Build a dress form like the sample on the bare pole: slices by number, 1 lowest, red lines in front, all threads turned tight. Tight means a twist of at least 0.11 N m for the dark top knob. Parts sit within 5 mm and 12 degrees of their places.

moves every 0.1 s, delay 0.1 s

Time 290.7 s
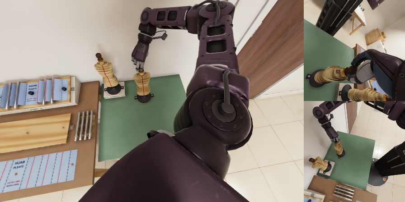C560 R482611366484599505469500405024t513521605i520556605m505558605r491534555l482533550e540548345 E451561

R499499499500505500500t500501500i500499500m500499500
R500500499500507499500t500507498i500497499m500497498r500500499l500500499
R499500499499516498500t501512496i499494498m500495497r500500497l501500498
R498499499499528497500t501510497
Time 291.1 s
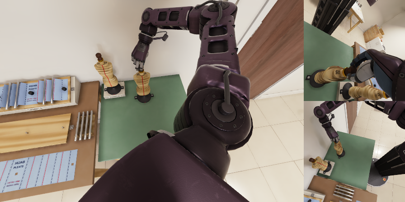C560 R482611366485599506461500408022t512522605i520555605m505558605r491534555l482533550e542548344 E451561

R498499499497543496500i499494498m500494498l501500498
R498499499496553496500t501509498r500500498l501500498
R498499500495558496500t501510498i499493499r500500498
R498499500494559497500t501512497i499492498m499493498r500500498l500500498
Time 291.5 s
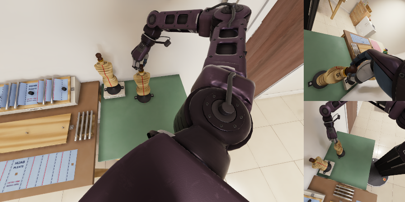C560 R482611366494599508423500436021t513523604i520555605m506557605r492534552l482533548e550549341 E451561

R498499501494556499500t501513497i498491498m499492498r500500498l500500498
R499499501494552500500t501514496r500500498
R499499501495547501500r500501498l500500498
R499500501495546501500r500501498
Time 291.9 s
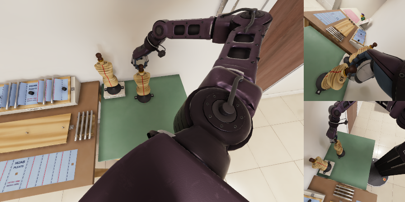C560 R481611366500600501401500511020t513523604i520555606m505557605r492534550l482533545e561549335 E451561

R500500501495545502500l500501498
R500499502495546503500
R500499502496548504500
R501500501497551504500r500501499l500501499
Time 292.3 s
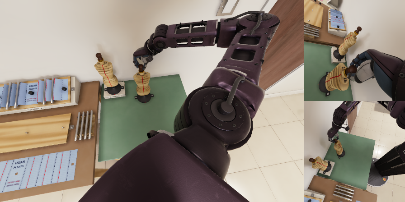C560 R481611366496600495424500565020t514523604i520555606m505556605r492535548l482534543e563550333 E451561

R501500501497555505500
R501499501498557506500
R501499501499551506500
R501499501500540505500
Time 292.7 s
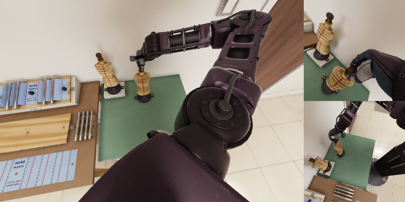C560 R481611367486599498483500599020t514522605i520554606m505555605r492535547l482535542e556550338 E451561

R501499500500524503500t500516495m500496498r499501500
hold
R500499500500503500500
hold
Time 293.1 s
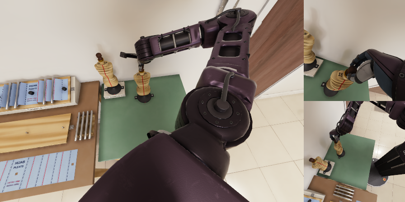C560 R481611367483598502512500599020t513521605i520554605m505555604r491536547l482535542e552550340 E451561

hold
hold
R501499500500498500500t500508498i500497499m500498500
R501499501500495499500t501500500i500501500m500499500
R500500501500485498500t500498500i500502500m500502500
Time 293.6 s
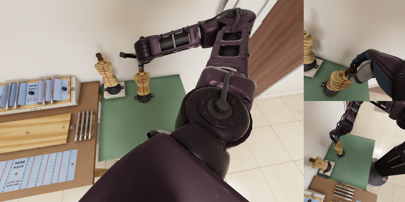C560 R481611367483599502510499600022t513520605i520554605m505555605r491536547l482535542e553550340 E451561

R500500500499473497500t500497500i500504500m500505500
R500500499500459495500t499496499i500508500m500508500r500500501l500500501
R499500499501450494500m500505501r500500503l500499502
R498500498502447495500t499499500r500499504l501498505
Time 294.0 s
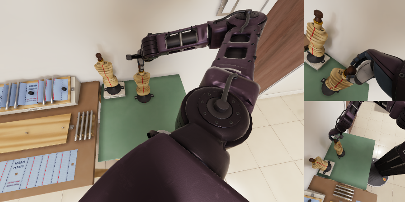C560 R481611367490599496464500593033t513516604i520561605m505561605r491536548l481535543e559550335 E451561

R498499498503449496500m500501500r500498506l501499503
R498499499504453497500
R499499499504457497500t500501500r500500502l500500501
R499499499505458498500r500500502l500500501
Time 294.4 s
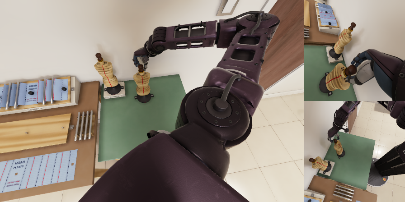C560 R481611367498600496416500555034t512516605i520562605m505562605r491534553l482533547e562549333 E451561

R499500498505459498500
R499500498505458499500l500500501
R499500497505455499500l500500501
R500499498505452500500l500500501
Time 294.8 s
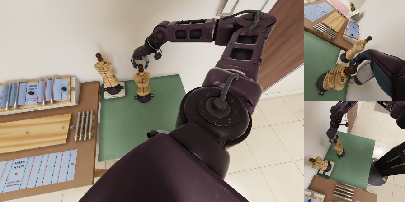C560 R481611366500600502400500503033t512516604i520562605m505562605r491534555l481533548e560550335 E451561

R500499498506448501500l501500501
R500499498506446503500l501500501e475500515
R500500498506444504500l501500501
R500499499505445505500l500500501
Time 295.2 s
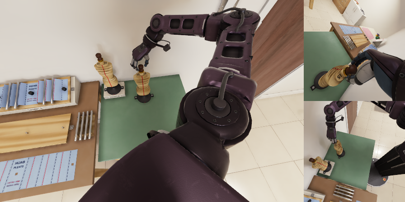C560 R482611366494599508421500439033t512516604i520562605m505562605r491534555l482533549e551550340 E451561

R501500499504448505500
R501500499503459504500e473500511
R500500499502471503500e478491509
R500499499501485501500
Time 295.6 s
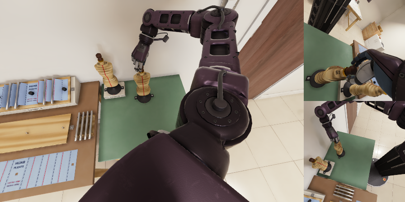C560 R482611366484599506466500406033t512516604i520562605m505562605r491534555l482533550e541550344 E451561

hold
hold
hold
hold
